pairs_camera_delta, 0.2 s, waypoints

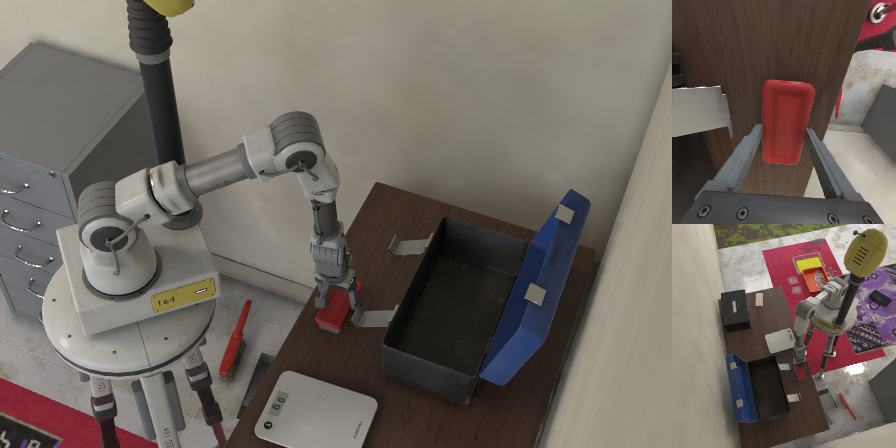R 8 169 2070, 9 49 87, -92 -30 26, 61. Camera 1693, 1 -67 -74

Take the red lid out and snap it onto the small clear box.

position x=+0 y=+3 z=+3 rotation rx=-0.1 ry=-0.2 rz=-0.6 grip=-10
